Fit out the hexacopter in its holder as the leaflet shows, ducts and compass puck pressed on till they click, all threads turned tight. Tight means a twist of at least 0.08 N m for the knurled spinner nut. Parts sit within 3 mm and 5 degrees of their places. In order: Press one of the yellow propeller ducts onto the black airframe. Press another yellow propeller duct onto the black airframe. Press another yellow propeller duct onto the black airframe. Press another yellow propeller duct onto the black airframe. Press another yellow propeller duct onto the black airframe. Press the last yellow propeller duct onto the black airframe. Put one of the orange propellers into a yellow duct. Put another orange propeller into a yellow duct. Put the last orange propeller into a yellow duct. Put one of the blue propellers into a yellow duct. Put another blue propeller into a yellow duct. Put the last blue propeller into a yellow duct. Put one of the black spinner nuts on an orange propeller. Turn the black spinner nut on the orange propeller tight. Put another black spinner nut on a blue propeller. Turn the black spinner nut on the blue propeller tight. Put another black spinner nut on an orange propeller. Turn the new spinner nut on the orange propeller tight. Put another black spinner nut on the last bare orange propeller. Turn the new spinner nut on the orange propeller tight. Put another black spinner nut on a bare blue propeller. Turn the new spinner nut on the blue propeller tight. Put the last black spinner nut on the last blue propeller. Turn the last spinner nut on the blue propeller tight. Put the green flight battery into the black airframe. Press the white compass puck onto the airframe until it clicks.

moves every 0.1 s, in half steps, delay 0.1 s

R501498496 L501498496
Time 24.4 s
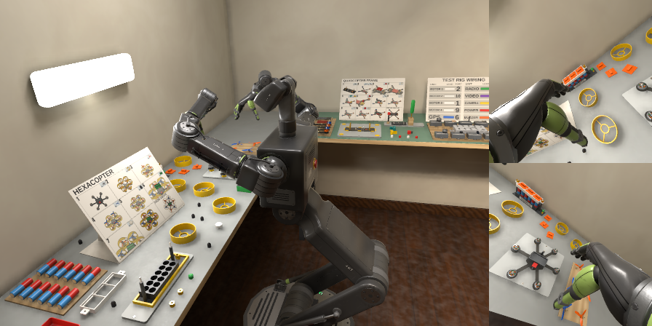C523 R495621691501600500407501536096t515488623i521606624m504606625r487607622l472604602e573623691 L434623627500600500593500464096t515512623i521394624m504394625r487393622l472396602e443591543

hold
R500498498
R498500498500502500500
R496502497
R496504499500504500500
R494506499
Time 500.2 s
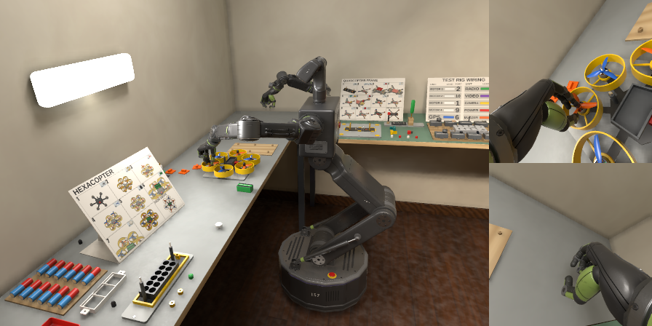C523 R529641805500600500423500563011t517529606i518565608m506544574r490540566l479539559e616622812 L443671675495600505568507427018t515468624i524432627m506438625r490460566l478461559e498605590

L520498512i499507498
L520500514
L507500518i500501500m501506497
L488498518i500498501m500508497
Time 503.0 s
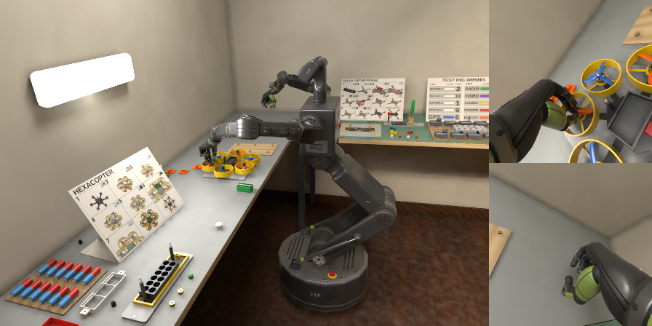C523 R529641806500600500423500563011t517529606i518565608m506544574r490540566l479539559e616622812 L443671678495600505568507427014t515468625i524438626m506440624r490460566l478461559e496605593

Lm500498501
Lm500498501
L502498500
L508498514
L512498523m500499500
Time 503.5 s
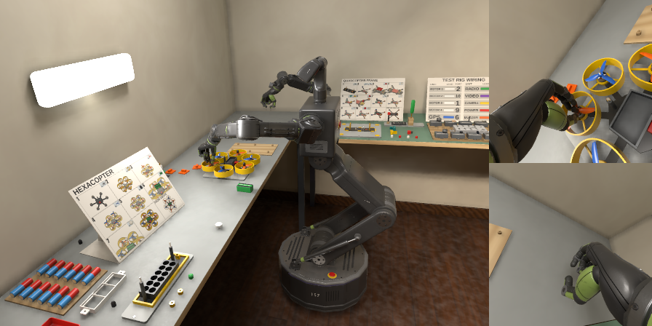C523 R529641806500600500423500563011t517529606i518565608m506544574r490540566l479539559e616622812 L442671678495600505568507427015t515468625i524438625m506439625r490460566l478461559e496605593

L501498518
L486498510e493496517
L485498495t500499499e499494508
L486498487e503500494
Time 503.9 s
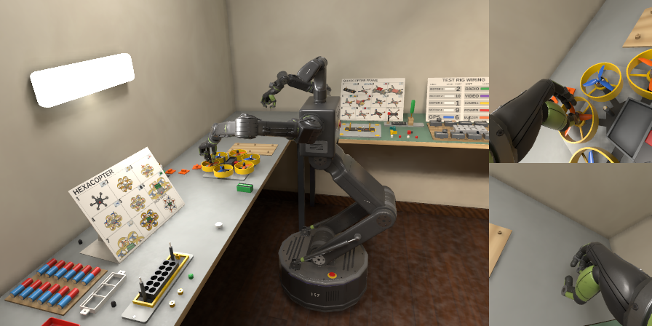C523 R529641806500600500423500563011t517529606i518565608m506544574r490540566l479539559e616622812 L442671682495600505568507427019t516472625i524438625m506438625r490460566l478461559e495604596

L483498485t498495498
L481498482t495494498
L486500475t493492498
L495500471t494490498
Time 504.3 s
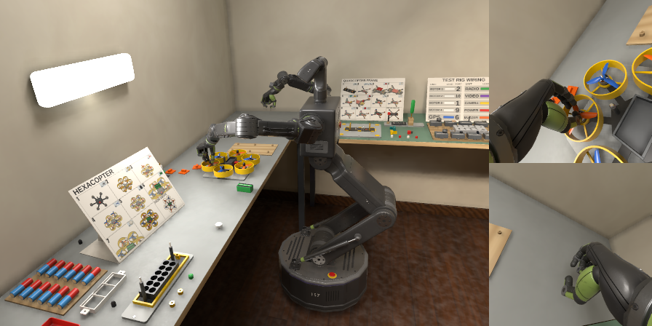C523 R529641806500600500423500563011t517529606i518565608m506544574r490540566l479539559e616622812 L440671679495600505568507427020t516473625i524438625m506438625r490460566l478461559e495605594

L510500469t499496499
L517498475t501501500
L518498493t502503501
L517498509
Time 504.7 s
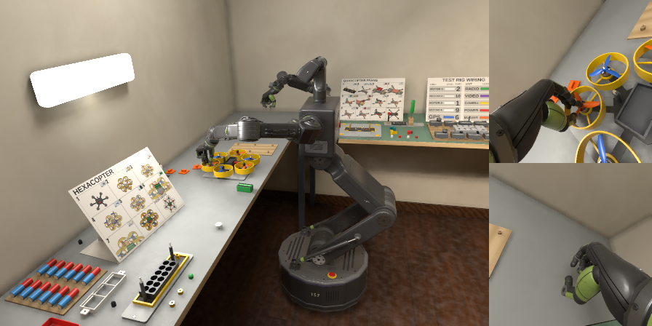C523 R529641806500600500423500563011t517529606i518565608m506544574r490540566l479539559e616622812 L441671674495600505568507427014t513466623i524437625m506438625r490460566l478461559e498606590

L519498516
L524498515i500504499
L524498515i500506499
L518498514i500507499
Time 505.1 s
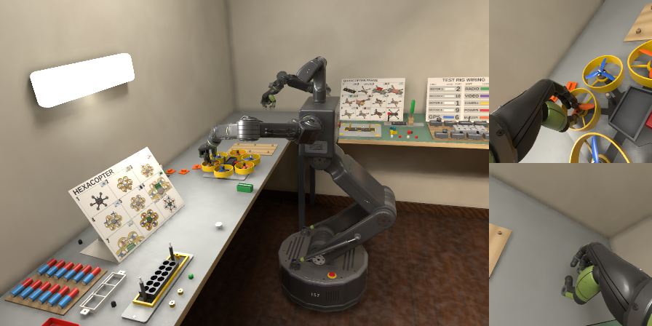C523 R529641806500600500423500563011t517529606i518565608m506544574r490540566l479539559e616622812 L444671677495600505568507427018t515469624i524434626m506437625r490460566l478461559e497605591

L522498514i499506499m500502500
L520498514i500501500
L505498517i500499500m500507498
L487498516i500498500m500508497e489492524
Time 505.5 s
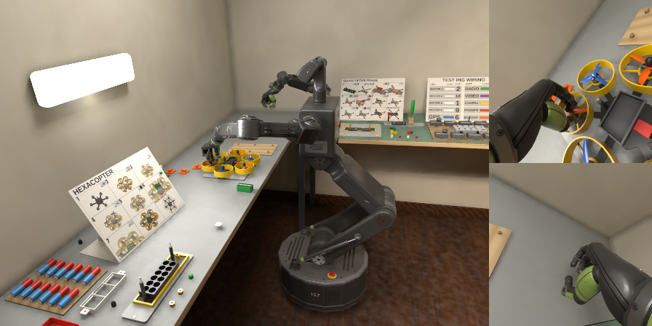C523 R529641806500600500423500563011t517529606i518565608m506544574r490540566l479539559e616622812 L447671679495600505568507427017t515469624i524440625m506433627r490460566l478461559e497604592

L473496511
L471496505m500499500
L479498494
L486498485m500498501
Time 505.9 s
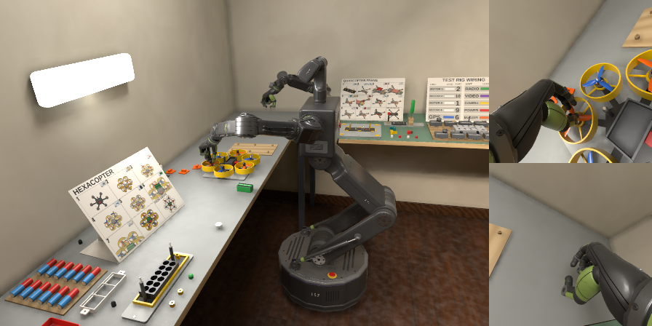C523 R529641806500600500423500563011t517529606i518565608m506544574r490540566l479539559e616622812 L442671682495600505568507427016t516470625i524438625m506440624r490460566l478461559e495604596

L485498483t496496499
L481498482t494495499
L486500475t493493498
L496500469t493490498
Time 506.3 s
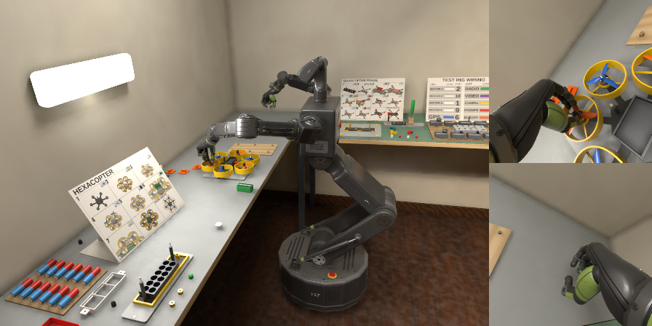C523 R529641806500600500423500563011t517529606i518565608m506544574r490540566l479539559e616622812 L440671680495600505568506427022t518475625i524438625m506438625r490460566l478461559e495605595

L510500469t499496499
L517498475t501501500
L520498493t502502501
L517498509t502502501
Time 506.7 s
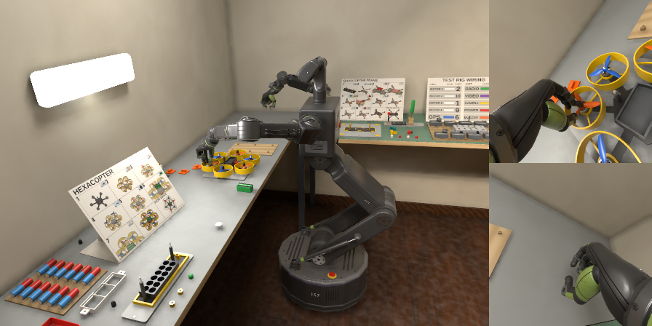C523 R529641806500600500423500563011t517529606i518565608m506544574r490540566l479539559e616622812 L441671673495600505568507427015t514467624i524437625m506438625r490460566l478461559e498606590

L519500516
L523500517
L523498517i500506499
L520496514i500507499
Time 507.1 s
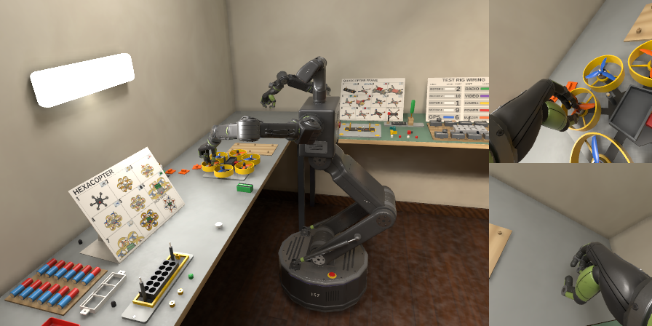C523 R529641806500600500423500563011t517529606i518565608m506544574r490540566l479539559e616622812 L443671676495600505568507427018t515468625i524433626m506438625r490460566l478461559e497605591

L522498514i500506499e498488510
L522498514i500501500
L505498517i500499500m500507498
L485496515i500498500m500507497
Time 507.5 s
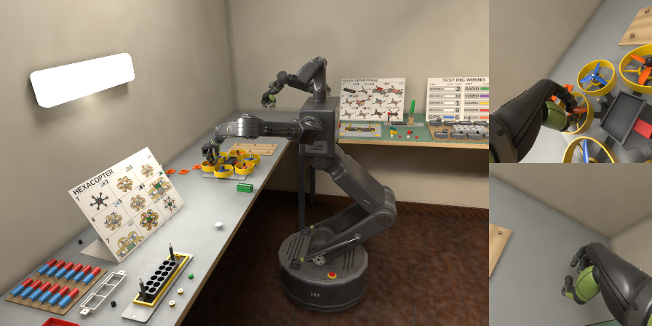C523 R529641806500600500423500563011t517529606i518565608m506544574r490540566l479539559e616622812 L447671679495600505568507427017t515469625i524440625m506433627r490460566l478461559e497603592

L473496511
L473498503m500499500
L479498494
L484498487
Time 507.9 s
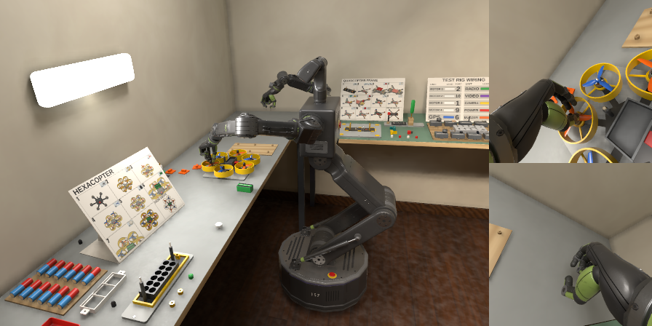C523 R529641806500600500423500563011t517529606i518565608m506544574r490540566l479539559e616622812 L443671682495600505568507427016t516470625i524438625m506439624r490460566l478461559e495604596

L483498483t496497499
L483500483t493496498
L486500475t491493498
L494500468t492491497
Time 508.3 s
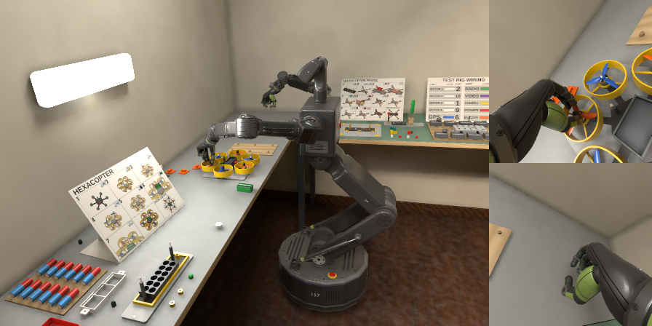C523 R529641806500600500423500563011t517529606i518565608m506544574r490540566l479539559e616622812 L440671680495600505568506427022t519475625i524438625m506438625r490460566l478461559e495605595

L508500469t498495499
L519498475t502500500
L520498493t503502501
L517498509
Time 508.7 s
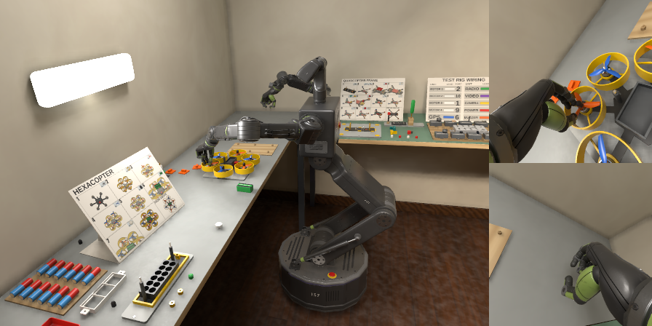C523 R529641806500600500423500563011t517529606i518565608m506544574r490540566l479539559e616622812 L441671673495600505568507427015t513467623i524437626m506438625r490460566l478461559e498606590

L519498516
L524498515
L524498515i500506499
L520498514e495488513
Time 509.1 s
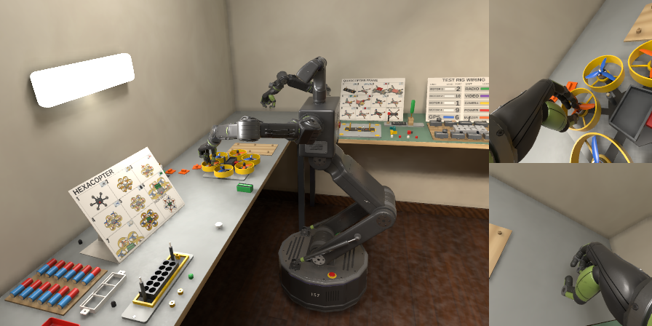C523 R529641806500600500423500563011t517529606i518565608m506544574r490540566l479539559e616622812 L444671677495600505568507427018t515468624i524434626m506438625r490460566l478461559e497605591

L522498514i499506499e495490513
L522498514i499503499
L504498511i500499500m501507498
L485498505m500508498
